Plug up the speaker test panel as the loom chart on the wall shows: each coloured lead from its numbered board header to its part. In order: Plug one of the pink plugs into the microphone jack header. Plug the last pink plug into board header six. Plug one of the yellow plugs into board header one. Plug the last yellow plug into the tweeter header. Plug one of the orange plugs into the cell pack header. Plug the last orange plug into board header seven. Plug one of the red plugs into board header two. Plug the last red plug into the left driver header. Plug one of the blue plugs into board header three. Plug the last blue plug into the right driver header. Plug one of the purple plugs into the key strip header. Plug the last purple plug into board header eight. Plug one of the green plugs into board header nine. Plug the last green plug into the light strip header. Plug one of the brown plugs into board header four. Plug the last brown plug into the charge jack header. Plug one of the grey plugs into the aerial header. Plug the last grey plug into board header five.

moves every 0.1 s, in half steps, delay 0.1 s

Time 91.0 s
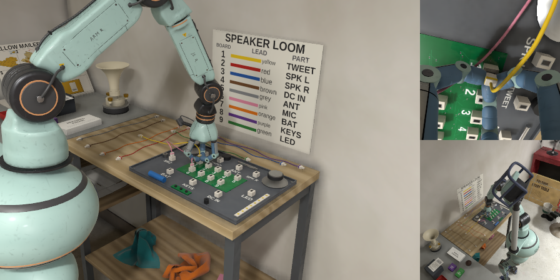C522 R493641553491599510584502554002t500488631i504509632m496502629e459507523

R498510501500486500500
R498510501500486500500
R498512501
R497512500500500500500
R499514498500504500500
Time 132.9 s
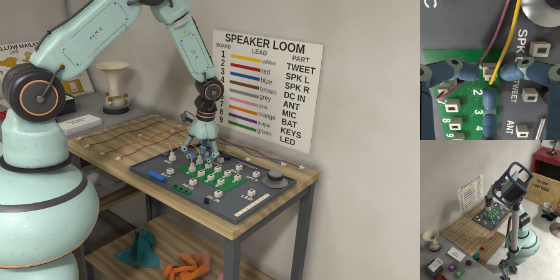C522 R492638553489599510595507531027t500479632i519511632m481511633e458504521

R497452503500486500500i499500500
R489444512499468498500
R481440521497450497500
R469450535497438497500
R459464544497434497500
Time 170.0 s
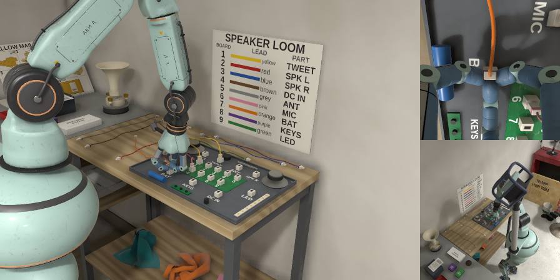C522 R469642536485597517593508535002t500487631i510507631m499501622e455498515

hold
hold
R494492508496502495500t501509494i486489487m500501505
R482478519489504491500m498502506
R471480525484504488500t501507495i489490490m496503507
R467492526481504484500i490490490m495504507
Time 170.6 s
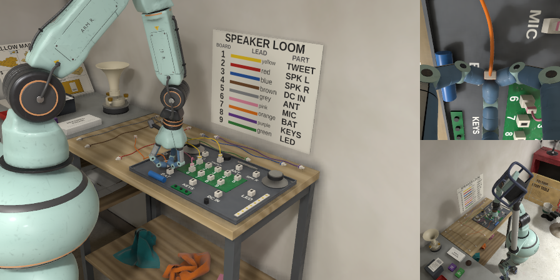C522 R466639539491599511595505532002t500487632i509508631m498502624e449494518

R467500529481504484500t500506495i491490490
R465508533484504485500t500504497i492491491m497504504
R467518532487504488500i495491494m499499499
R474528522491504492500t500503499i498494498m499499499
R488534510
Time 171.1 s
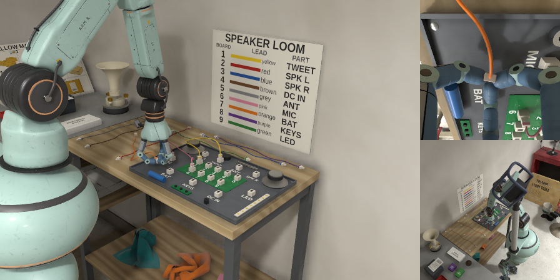C522 R458642546504600497596497529006t500486631i508508630m493504630e441496530

R497524503500500500500
hold
Rt500504498i497493497
Rt500505497i496492496m501499499
Ri495491495m502499498
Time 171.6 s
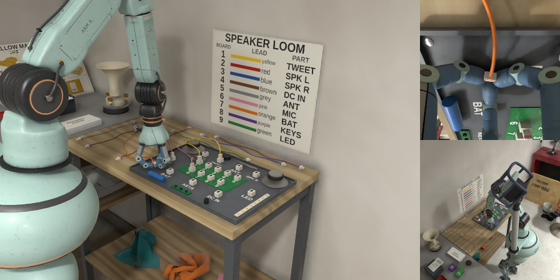C522 R457645547504600497596497529006t500486631i508508630m493504629e442498532

R500500500t500506497m503498498
hold
Ri496490495m502499499
hold
R500500500
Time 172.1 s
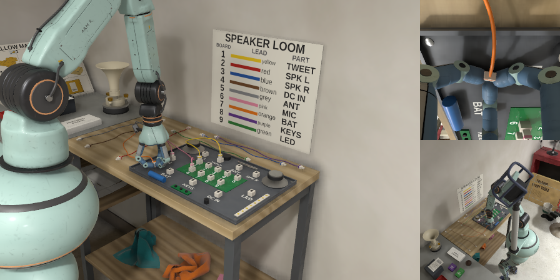C522 R457645547504600497596497529005t500486632i509507630m494503628e441498532

hold
hold
hold
Rt500506496i495492496
Rt500503498i498496498m500501500
Rt500499500i500499500m499500500
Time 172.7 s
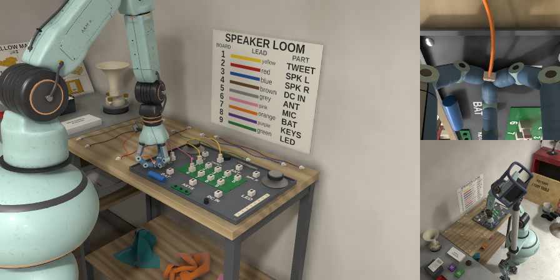C522 R457645547504600497596497529005t500486632i509507630m495503628e441498532

Rt500497500i502501500m498501500
Rt500496500i504502500m496502500
Rt500494500i507503500m492505502
Ri507502501m491505503
Rt500498501m492504504
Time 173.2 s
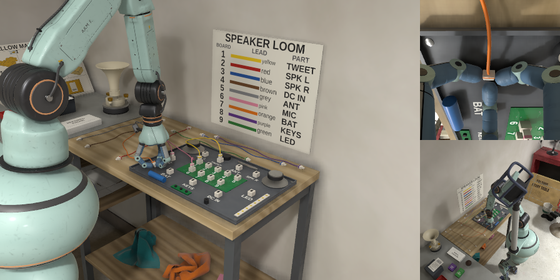C522 R457645547504600497596497529017t500480632i514510631m489506629e441498532

Rm495503503
Ri501500501
hold
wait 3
R502498499
R503494497
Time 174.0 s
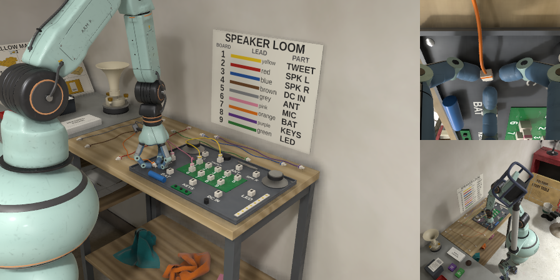C522 R457644547504600497596497529024t500479633i517510632m483510632e441498532

R502486499
R495480504
R488480510499500498500
R484482512497500497500
R485484510497500497500
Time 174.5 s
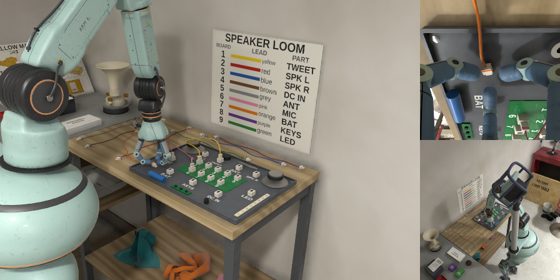C522 R456640548505600496596497529025t500479633i517510632m483510632e437494530

R491490508
hold
R500500500
hold
hold
R499504498498492501500
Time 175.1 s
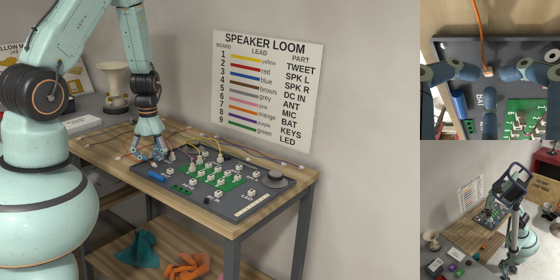C522 R454638549506600495596496529025t500479633i517510632m483510632e436493530

R499508496497480500500
R499514496499474498500
R498516494500472500500
R499518496500478500500
R499518498
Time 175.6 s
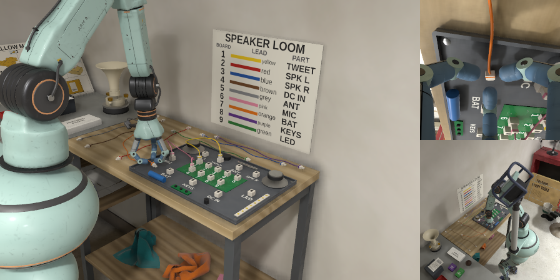C522 R454642548507600495588496548025t500479633i517510632m483510632e437496532

R500514500
hold
R500502500
R500504500
hold
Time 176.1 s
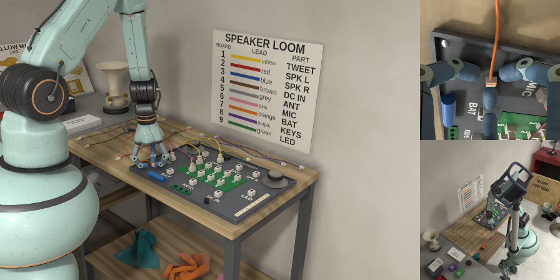C522 R454644548507600496587496549024t500479633i517510632m483510632e438498533

Rm499501502
Rm498501502
R500504500
hold
Rm498501503
hold
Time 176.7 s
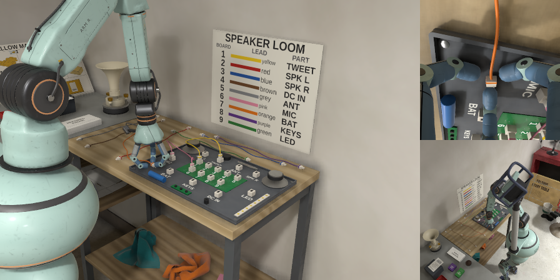C522 R454644548507600496587496549024t500479633i517510632m483510631e438498534

Rm497501504
Rt500502500m498501504
Rt500505500i496498500m502499502
Rm503498501
Rt500505500i496498500m503498501
R498504501t500504500i496497500m503498501
Rt500504500i496497500m503498501
Rt500499500i501500500
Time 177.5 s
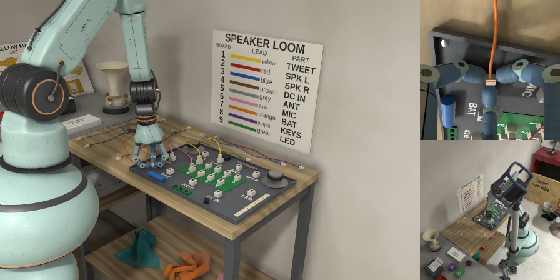C522 R454644548507600495587496549015t500486633i513508633m486508631e438498533

Rm503498501
Rt500499499
Rm503498501
Rm503499502
Rm503499502
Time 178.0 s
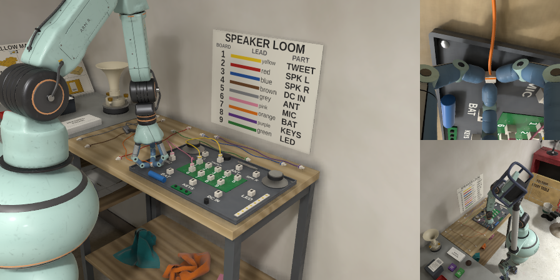C522 R454644548507600496587496549013t500485633i514508633m489506631e438498534

Rt500503499i496498498m501500500
Rt500507496i491495494m506497496
Rt500510494i486492490m510494492
Rt500509494m510494493
Rt500507496i490493493m506497497
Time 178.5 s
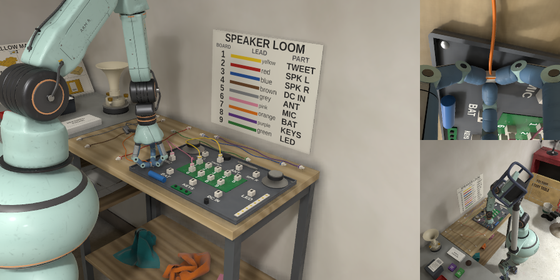C522 R454645548507600496587496549007t500488631i512508631m492504628e438498534

Rt500505497i492494495m504498499
hold
Rt500507496i491493493m505497498
R502488499t500508494i489492491m507496496
R502470499
R509456492502504506500t500507495i490493492m506497497
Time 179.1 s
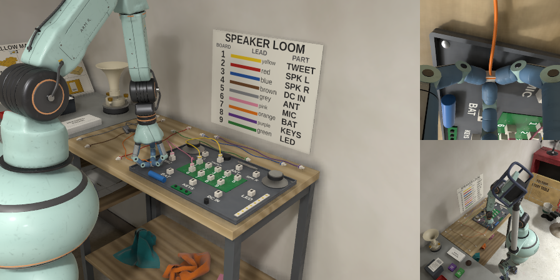C522 R454642548507600495587496549007t500488632i512508632m492504629e437495531

R521452484506512510500t500506496i493494494m504499498
R531454478512516516500t500506495i492493493m505498497
R542460469514522522500t500506496i493493494m503499498
R546470465517524522500
R542478472516518518500
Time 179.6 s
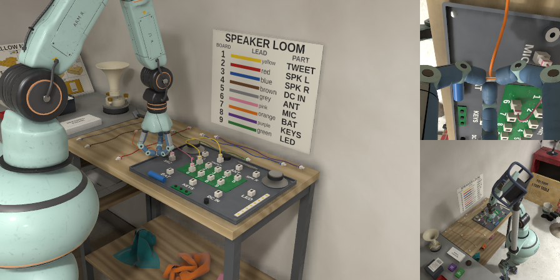C522 R461630542493600505593505536007t500488632i512508632m493504629e441488516

R530486479511510509500
hold
R502500499
R500500500498500501500
hold
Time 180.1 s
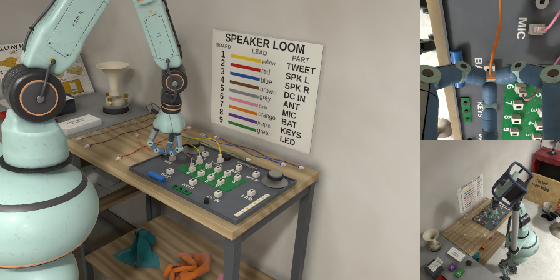C522 R466628539487598512595508530007t500488632i512508632m493504629e443488512

R500500500500500500500
hold
hold
R497518500
R494536502501500502500
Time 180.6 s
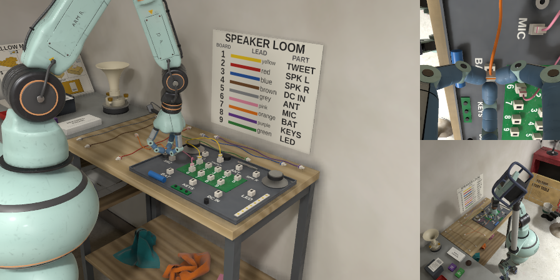C522 R466629539487598512595509530007t500488632i512508632m493504629e444489513

R493546504503500503500
R493548504
R494544502501500502500
R500534500i493492493m503499499
R505518496
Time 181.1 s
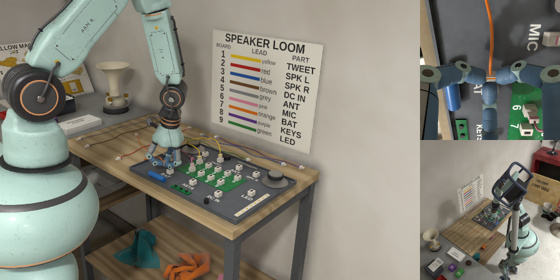C522 R465641539485598513595510530007t500488632i512507632m493504629e452497518

R508506493
R506504495503500500500t500507495i491491492m503499499
R506504495t500508494i490491491m504498498
R508502493t500509493i488490490m505498498
R508502493500500500500
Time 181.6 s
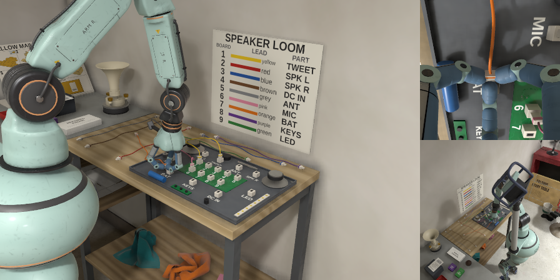C522 R466641538485598514595510530007t500487632i513507632m494503629e453497517

R506500495497500497500
R506498495492502494500
R508498493488500489500
R509496492486500483500
R508496493484500482500t500511492i487492490m502499498
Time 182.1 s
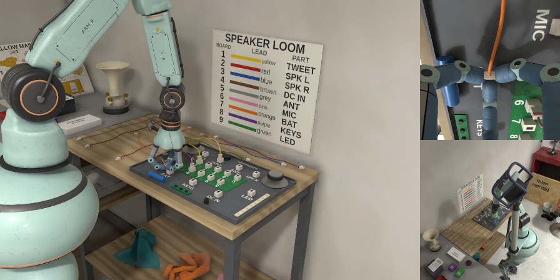C522 R467641537493600506595505530007t500486632i514505632m496503629e450496519

R508496493484500482500
R508496493486500483500
R507496496488500486500t500511493i485490489m502498500
R507498496
R504498499497500497500
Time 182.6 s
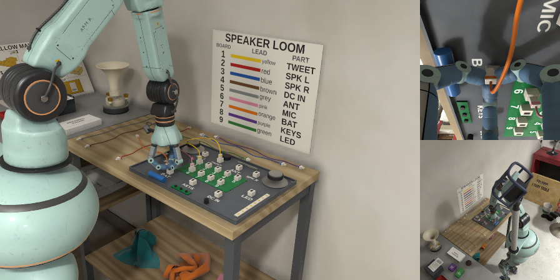C522 R468641536506600495595496530004t500488631i512506632m496502629e446495523

R500498503
R495498507
R495496507i488489489
R495494504t500508495i491490492m498501502
R499492498505500506500i492490492m497501502
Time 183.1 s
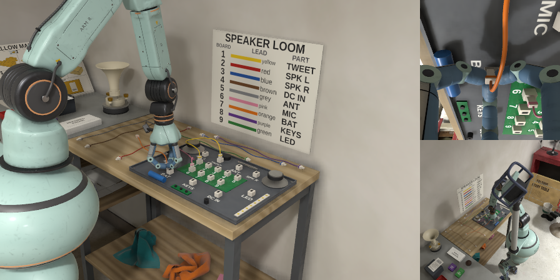C522 R467640537506600494595496530004t500488632i511507632m496502630e445495524

R502490496510500512500t500509494
R505490496509500511500m499500500
R506492498t500505497i494493496m502500497
R505494496t500505497
R505498496i494493495
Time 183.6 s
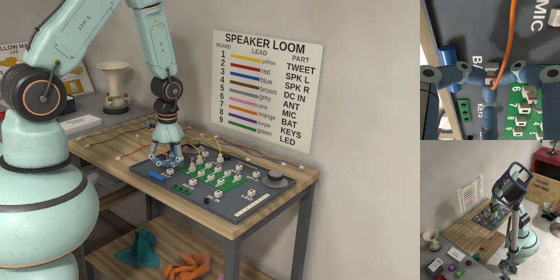C522 R468638536500600500596500529005t500488632i512508633m495503629e446493519

R505500496m498501501
Rt500506496i493491493m499500501
Ri493492494m501499499
Rt500505497i494493495m501499499
Rt500506496i493492494m502499498
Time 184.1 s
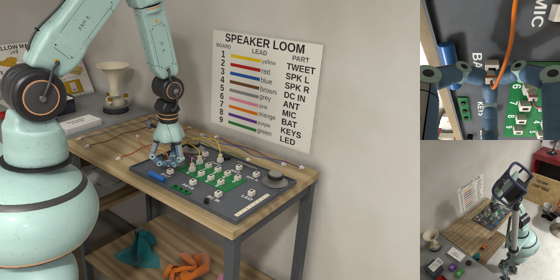C522 R469638535500600500596500530005t500488632i512508632m495503629e446493519

R502502499508502503500i493491493m501500500
R505504496516502510500
R506506495519502513500t500508495i491490492m502499499
R507508496520500511500t500509494i489489490m504498497
R506508500515500508500m505497496
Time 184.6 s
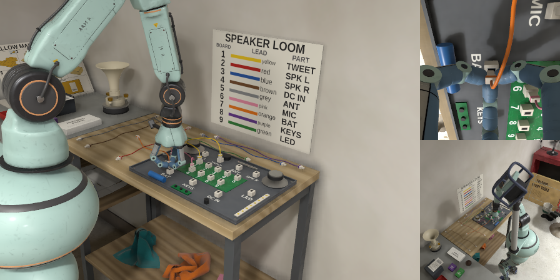C522 R469639535492599513596504529004t500488632i512507632m496503629e451494515

R503506500
Rm504498497
hold
R500500500
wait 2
R500502500500498500500
R500502500500496500500
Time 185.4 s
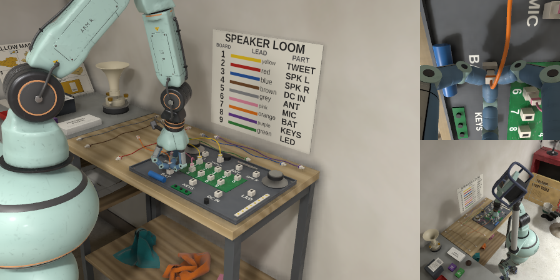C522 R470640535490598516596505529004t500488632i512507632m496503629e453495514

R500504500
R501506502m503498497
R500506500t500509494i489488490m504497497
R499508498t500511493i487487488m506496495
Rt500512491i486486486m508495493
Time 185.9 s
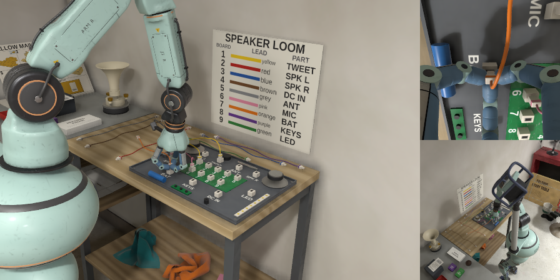C522 R470641535490598516595505530004t500489631i512507632m496503628e453496515

R498508501t500513491i485486486
Rm508495493
hold
hold
R500506500
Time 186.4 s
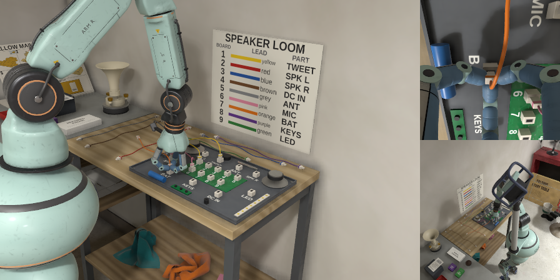C522 R470641535490598516595505530004t500489631i512507631m496503628e454497515

hold
hold
R500500500
hold
hold
